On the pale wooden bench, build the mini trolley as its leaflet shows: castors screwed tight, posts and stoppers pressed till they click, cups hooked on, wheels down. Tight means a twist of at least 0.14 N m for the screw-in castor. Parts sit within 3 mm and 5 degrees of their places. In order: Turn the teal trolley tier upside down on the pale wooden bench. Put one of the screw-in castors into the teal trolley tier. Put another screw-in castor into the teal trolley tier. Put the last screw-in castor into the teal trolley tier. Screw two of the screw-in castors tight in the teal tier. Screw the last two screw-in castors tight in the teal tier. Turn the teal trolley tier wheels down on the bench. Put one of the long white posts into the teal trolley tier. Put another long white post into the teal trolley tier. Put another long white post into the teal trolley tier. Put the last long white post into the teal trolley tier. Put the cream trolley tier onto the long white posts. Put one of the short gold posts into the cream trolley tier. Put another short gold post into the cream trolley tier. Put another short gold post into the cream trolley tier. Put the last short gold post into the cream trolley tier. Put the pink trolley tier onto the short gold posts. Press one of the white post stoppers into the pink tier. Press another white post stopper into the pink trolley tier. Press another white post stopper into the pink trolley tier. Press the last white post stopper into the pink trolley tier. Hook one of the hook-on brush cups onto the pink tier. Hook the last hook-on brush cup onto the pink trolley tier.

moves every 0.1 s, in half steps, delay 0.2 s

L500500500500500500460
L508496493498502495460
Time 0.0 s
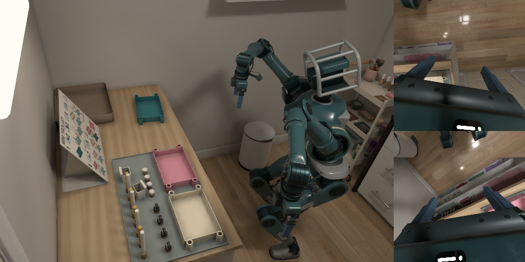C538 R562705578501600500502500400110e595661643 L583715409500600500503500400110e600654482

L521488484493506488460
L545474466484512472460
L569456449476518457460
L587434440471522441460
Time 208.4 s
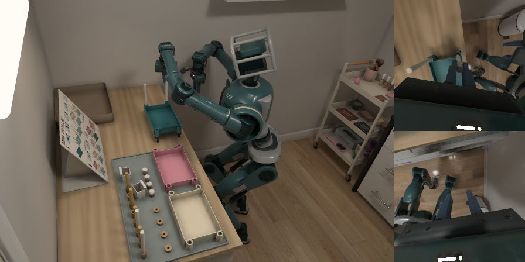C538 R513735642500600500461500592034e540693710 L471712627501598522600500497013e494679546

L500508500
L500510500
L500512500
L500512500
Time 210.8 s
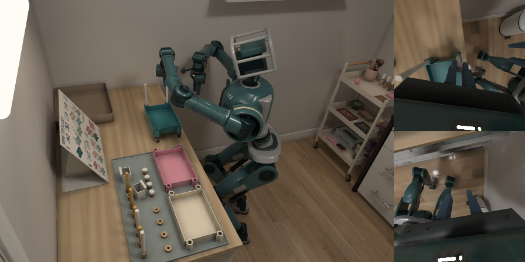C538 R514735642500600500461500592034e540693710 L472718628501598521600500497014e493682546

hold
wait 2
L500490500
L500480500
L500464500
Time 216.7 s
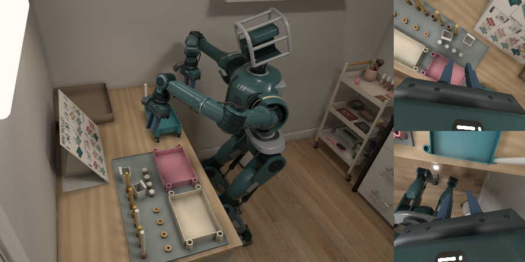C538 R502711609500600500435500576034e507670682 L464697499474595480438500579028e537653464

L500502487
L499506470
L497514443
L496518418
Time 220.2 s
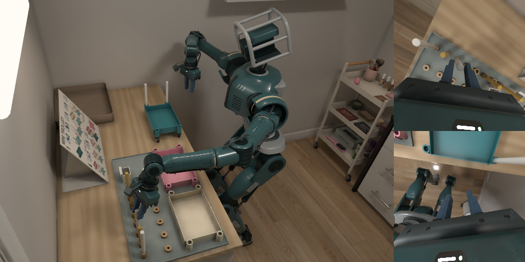C538 R502711609500600500435500576034e507670682 L460732421475595480439500579025e547676450

L500500500500500500475
hold
hold
hold
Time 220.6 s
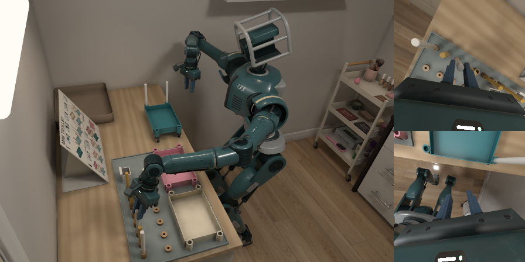C538 R502711609500600500435500576034e507670682 L460732421475595480439500579016e547677450

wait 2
L500492500
L500480500
L500460500
L502444501
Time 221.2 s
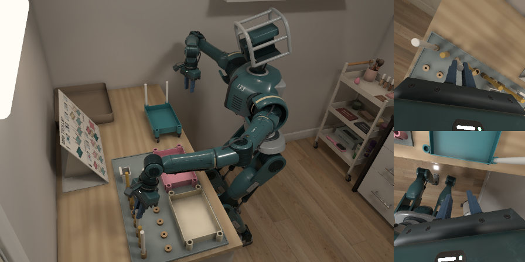C538 R502711609500600500435500576034e507670682 L460732421475595480439500579013e547676450

L504432506
L506432514500504500500
L517442533500508500500e527470491
L531456551500512500500
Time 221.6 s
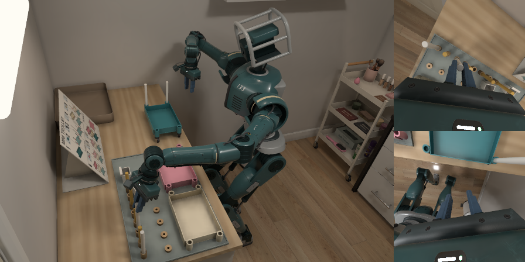C538 R502711609500600500435500576034e507670682 L461721421475595480439500579013e547672450

L545474573500516500500
L550486589500520500500
L554492600500522500500
L553494601502524501500
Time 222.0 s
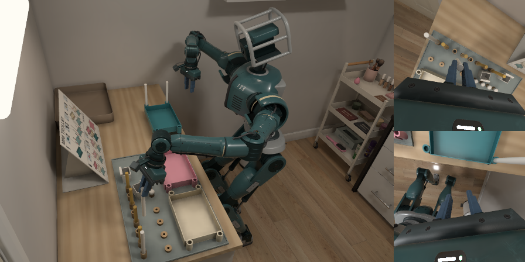C538 R502711609500600500435500576034e507670682 L466712431473595482446500584013e556668447

L541494602503524499500
L527494604501524498500
L510494612501522498500e490484506
L498494615500522500500
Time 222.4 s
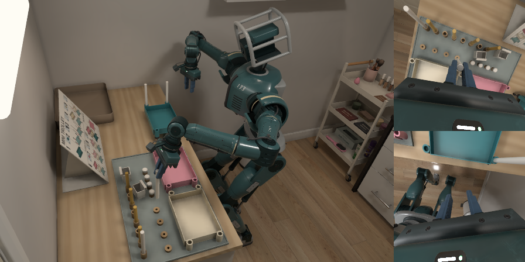C538 R503711609500600500435500576034e507670682 L476710451470594487460500592013e566669443

L491494615500524500500
L488494616502524501500
L487494618502524501500
L487492618502524501500e443474535
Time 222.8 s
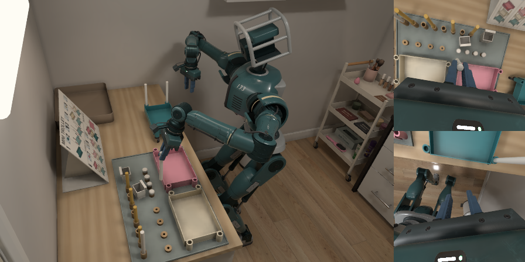C538 R502711609500600500435500576034e507670682 L477709475468594491475501597013e561666445

L487492618500524500500e441472540
L488492616500524500500e441474543
L488494616502524501500
L488494616502522501500
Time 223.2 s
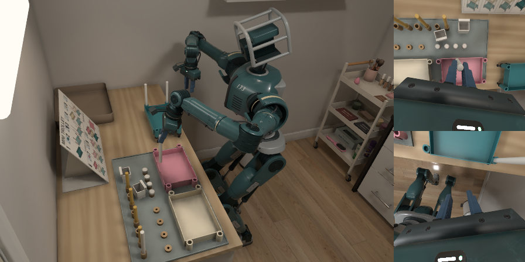C538 R502711609500600500435500576034e507670682 L474707499467594497492501600013e549661452

L489492619500522500500
L489492619500524500500
L487492618502524501500e444484569
L488494616502524501500e449484573
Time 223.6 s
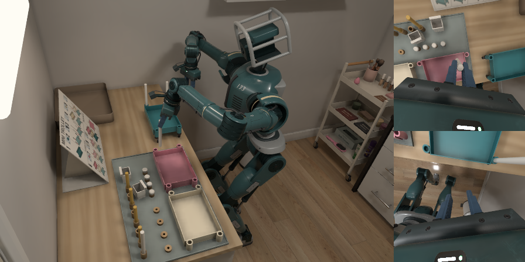C538 R502711609500600500435500576034e507670682 L471706523467594502508501600013e536657463

L489496610502522501500
L490504598502520501500
L493514574502516501500
L495522551500510500500
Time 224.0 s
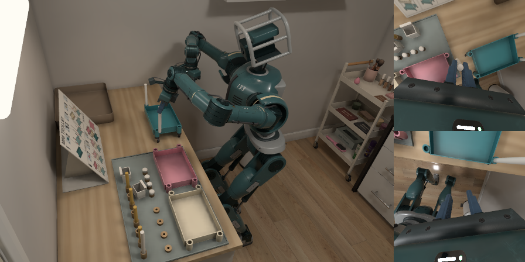C538 R502711609500600500435500576034e507670682 L469705547468594508525500597013e525654478

L498522528500506500500
L497520510
hold
L501504498
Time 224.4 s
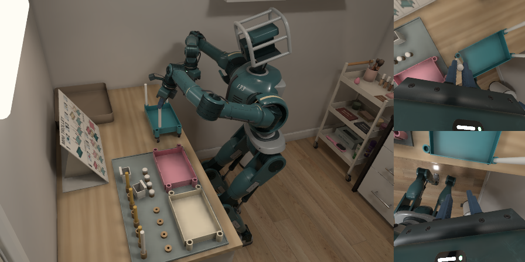C538 R502711609500600500435500576034e507670682 L468708559469594511533500594013e520656486

hold
hold
hold
L496502500
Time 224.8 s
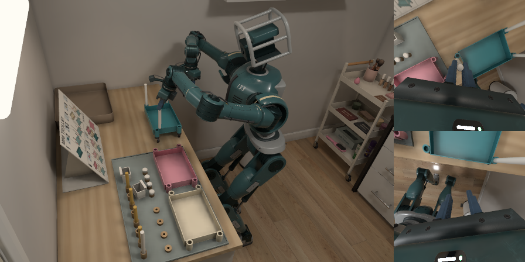C538 R502711609500600500435500576034e507670682 L468710559468594511534500594013e520657486

L492506503
L487512505
L484514506
L486512506
L490510506
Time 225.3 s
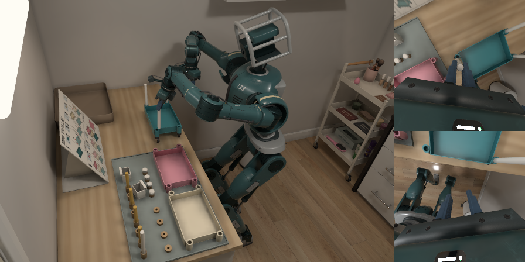C538 R502711609500600500435500576034e507670682 L466711559469594511534500594013e519657487

L495508502499500502500
L498508499
L500508500
L500510500
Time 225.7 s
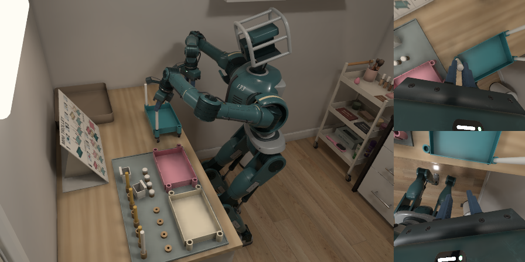C538 R502711609500600500435500576034e507670682 L464713560468594511533500594013e518659489

L500512500
L500512500
L500508500
hold
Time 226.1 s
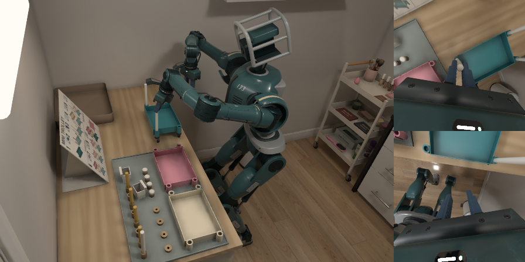C538 R502711609500600500435500576034e507670682 L464715560468594511533500594013e518660488

hold
L500506500499500497500
L500512500
L500514500
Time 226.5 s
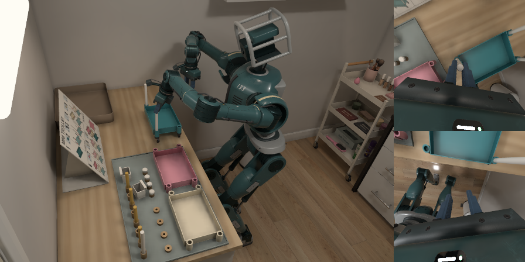C538 R502711609500600500435500576034e507670682 L464716560468594511533500594013e517660488

L500512500
L500512500
L500516500
L500522500
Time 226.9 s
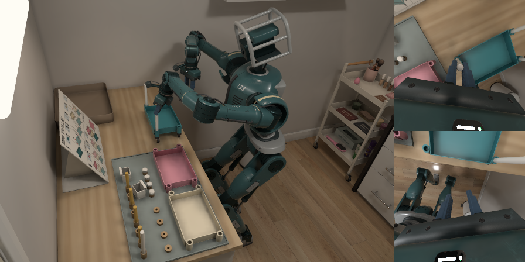C538 R503711609500600500435500576034e507670682 L464718560469594511533500594013e517661489

L501526498
L501526498
hold
hold
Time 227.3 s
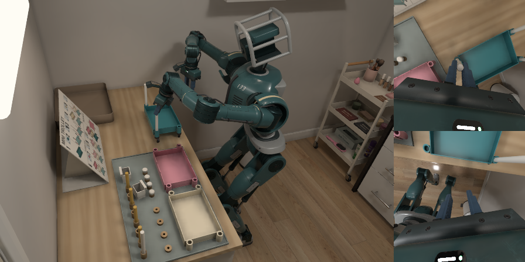C538 R503711609500600500435500576034e507670682 L464719561468594511533500594013e517661489

L501512498
L501502498499500497512
L500500500
hold
hold
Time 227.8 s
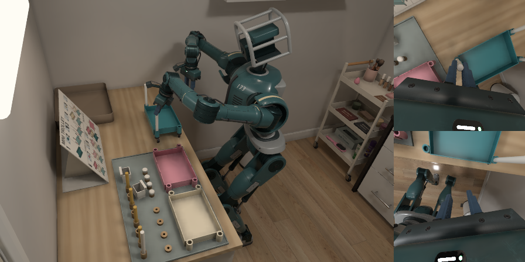C538 R503712609500600500435500576034e507670682 L464719560469594511533501594013e517661489

L500498500
hold
hold
L500490500
L500478500
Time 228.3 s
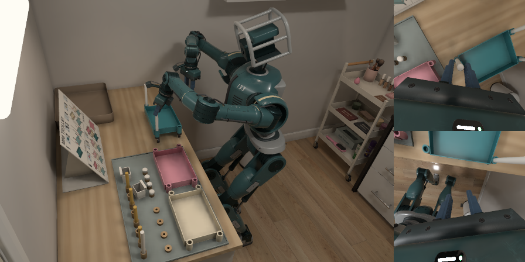C538 R502711609500600500435500576034e507670682 L464719560469594511533500594025e517661489

L501460498
L499450493500498500503
L499448475500494500500
L499456451500490500500
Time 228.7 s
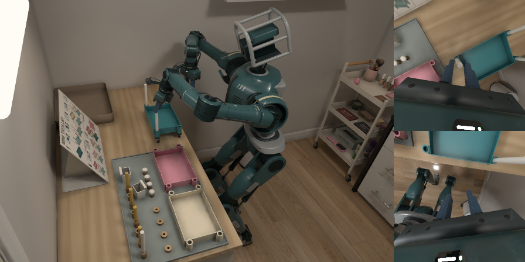C538 R502711609500600500435500576034e507670682 L464713560469594511533500594025e517659489

L502474419500484500500e533484445
L501490394501480503500e544492428
L500502376501476503500
L501506369501474503500
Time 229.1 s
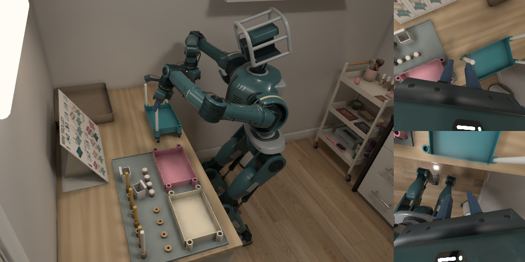C538 R502711609500600500435500576034e507670682 L464705548468594508525500597028e522655483

L501508365499472502500
L502510368499474502500
L501508365499474502500
L503510366499472502500e559514447
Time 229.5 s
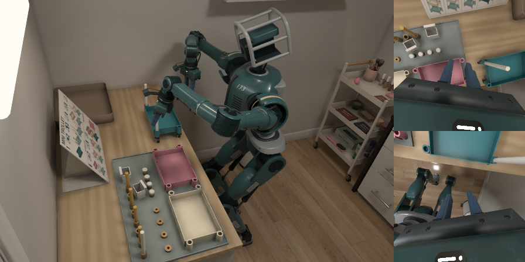C538 R502711609500600500435500576034e507670682 L464706521464593502506500600028e533657466

L501508365498472504500
L503508366498474504500
L503508366499474502500
L503508366499472502500
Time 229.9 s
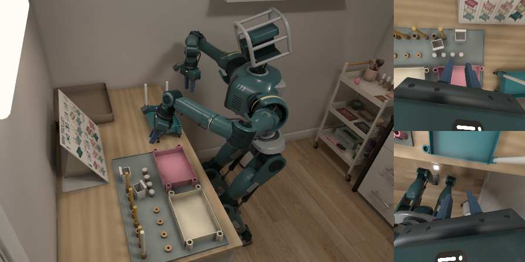C538 R502711609500600500435500576034e507670682 L465708493463593495487500599028e546661454

L503508366499472502500
L503508366499472502500e536510482
L503508366498474504500
L502506368496474503500
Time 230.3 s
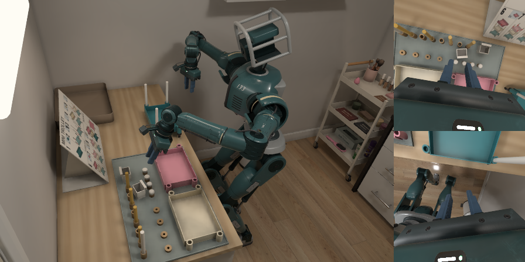C538 R502711609500600500435500576034e507670682 L466710465463592488468500595028e556666447

L504508364496472503500
L503508366498472504500
L503506366498472504500
L504508368497474501500
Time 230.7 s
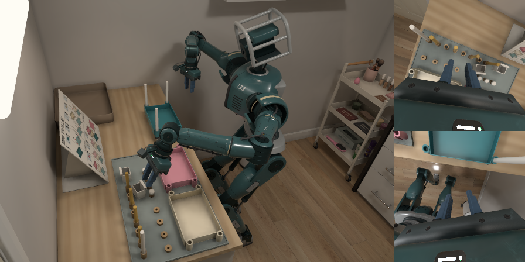C538 R502711609500600500435500576034e507670682 L467711437465591480450500587028e560669445

L502510377496476503500e479502507
L502516385496478503500e472502511
L502522410498482504500
L500530440499486502500
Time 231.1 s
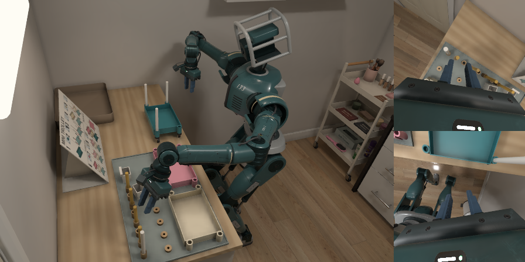C538 R502711609500600500435500576034e507670682 L468713410468591473435500576028e558670445

L499528470
L498520490
L498510499
hold
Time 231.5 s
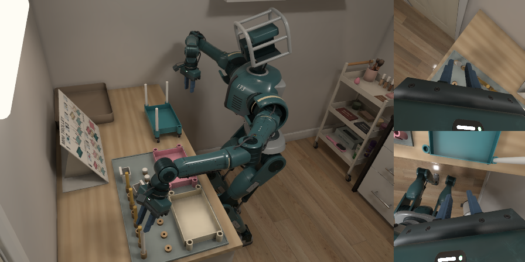C538 R502711609500600500435500576034e507670682 L468719399469590470429500571028e553672447

hold
L500500500
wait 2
L498510499500500500497
L497520501
L496536500
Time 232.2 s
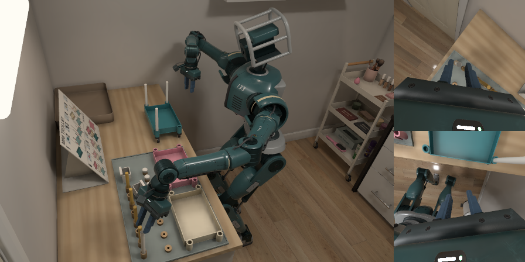C538 R502711609500600500435500576034e507670682 L468720399469590469430500571028e553673447

L498544499
L498546499
L500538500
L500526500
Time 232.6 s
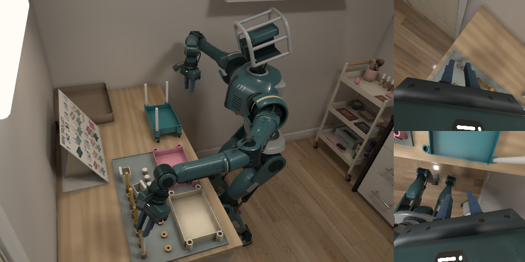C538 R502711609500600500435500576034e507670682 L467726399469590469430500571025e553676447

L500516500
hold
hold
hold
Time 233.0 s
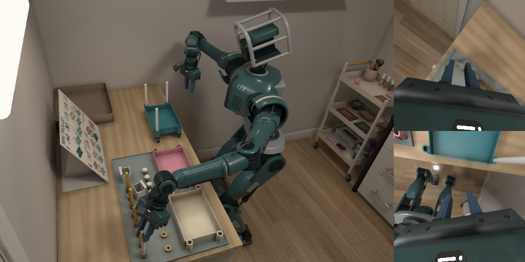C538 R502711609500600500435500576034e507670682 L467732399469590469429500571025e553678447

L500500500500500500475
hold
hold
hold
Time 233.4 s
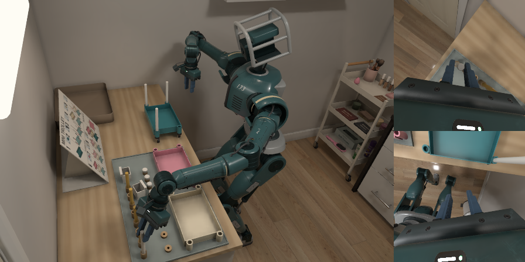C538 R502711609500600500435500576034e507670682 L467733399469590469430500571018e553678447

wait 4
L500492500
L500480500
L500462500
L502448501
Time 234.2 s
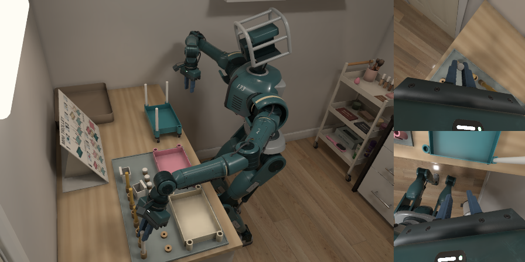C538 R502711609500600500435500576034e507670682 L467732399469590469429500571013e553678447

L502436505
L505432512500502500500
L513440528500506500500
L521454548500512500500
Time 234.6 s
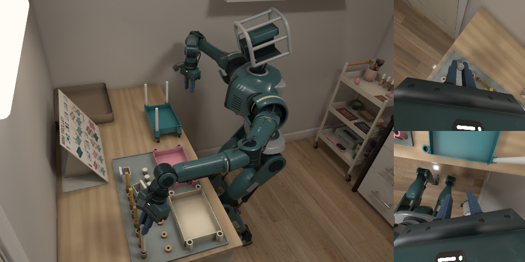C538 R502711609500600500435500576034e507670682 L467722400469590469430500571013e553674447

L531472573500518500500
L539486590500522500500
L544492601500524500500
L545494604501524498500e567504486
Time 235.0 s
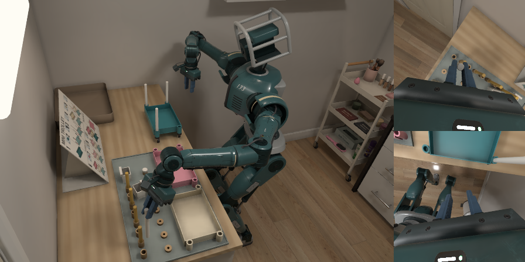C538 R502711609500600500435500576034e507670682 L471712409467590471435500576013e562671444

L547496605501524498500
L547498605501524498500
L545498604503524499500
L544496606503526499500
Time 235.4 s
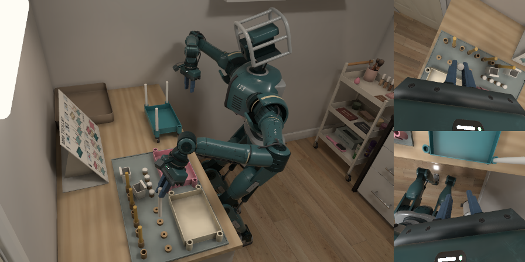C538 R502711609500600500435500576034e507670682 L481711430462590477449501586013e576672441

L542496605501526498500
L540496604500524500500
L533496605500524500500
L524496610503524499500
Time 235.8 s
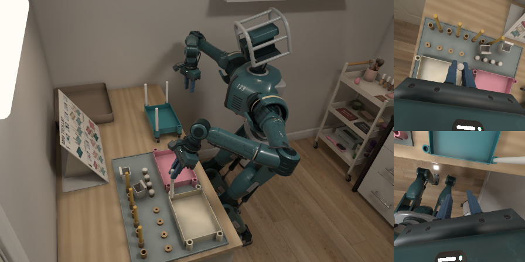C538 R502711609500600500435500576034e507670682 L490710452459590484465501594013e583675440

L512496613503526499500e473478505
L503496613501526498500e459470507
L500496614500524500500e448466510
L500496618501524498500e441466511
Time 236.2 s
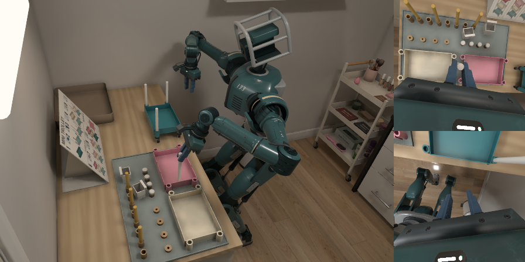C538 R502711609500600500435500576034e507670682 L495709474456590492482500598013e582674440

L501496616502526501500e437464520
L501496616502526501500e432464525
L501494616502526501500e429460532
L501494616501524498500
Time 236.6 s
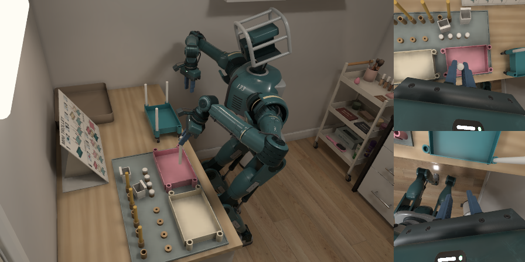C538 R502711609500600500435500576034e507670682 L495708497456590499499501600013e570666443

L500494618500524500500
L501494616502526501500
L501494616502526501500
L501494616502524501500e427466569
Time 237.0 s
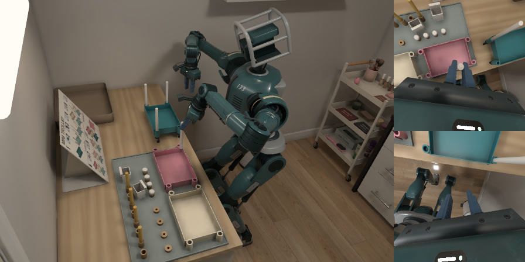C538 R502711609500600500435500576034e507670682 L495706522456590507516501599013e554658451

L501494616500524500500e430466575
L502494614500526500500e436474578
L504500606502524501500e444484575
L503506595502520501500
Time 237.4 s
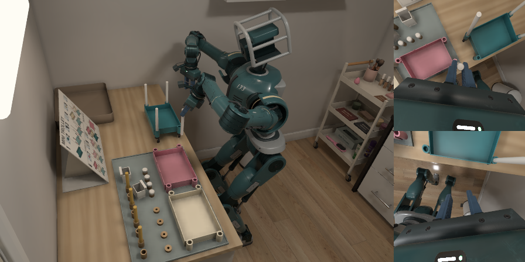C538 R502711609500600500435500576034e507670682 L495705546458590514534501594013e538651465

L501516572502516501500
L501522549502512501500
L499524524
L499518506
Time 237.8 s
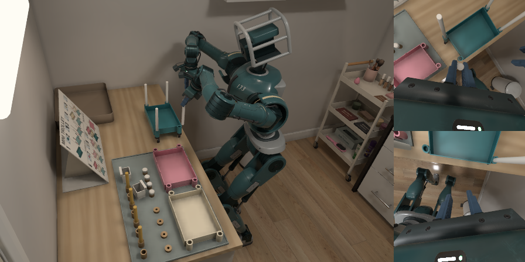C538 R502711609500600500435500576034e507670682 L496707565461590521547501588013e527649480

L500510500
hold
L500500500
hold
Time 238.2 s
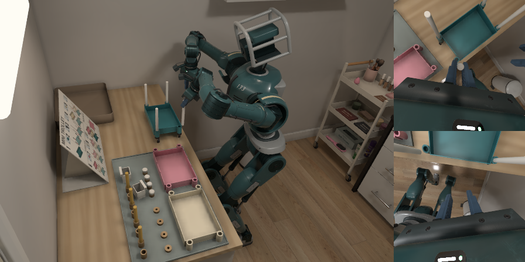C538 R502711609500600500435500576034e507670682 L496710568461589522550500587013e525651482

hold
L496502503
L491506505
L486510506498500499500
L483514507
L485512508
